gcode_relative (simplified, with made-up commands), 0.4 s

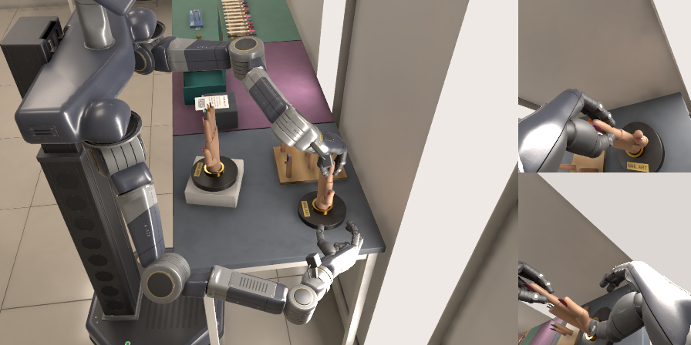R 577 -234 120, -3 100 -6, 100 3 0, 55, tips 15 12 124, 24 82 126, 6 82 125, -10 41 66, -21 39 60. L 572 -107 199, 4 11 -99, -86 -50 -9, 6, tips 15 -35 124, 25 -55 125, 6 -57 125, -10 -43 56, -22 -42 51. Base. Camera 370 -1003 1046, 2 73 -69, 100 -2 0

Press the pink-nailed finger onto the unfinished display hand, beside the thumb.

T1 G91 G1 X0.0 Y0.0 Z0.0 A0.0 B0.0 C0.0 S55.1
T2 G91 G1 X-0.4 Y-0.2 Z-10.3 A0.0 B0.0 C0.0 S0.0
T2 M100 (thumb) -3.3 -1.0 -1.0
T2 M100 (index) -0.2 -1.0 0.0
T2 M100 (middle) -0.5 -0.7 1.1
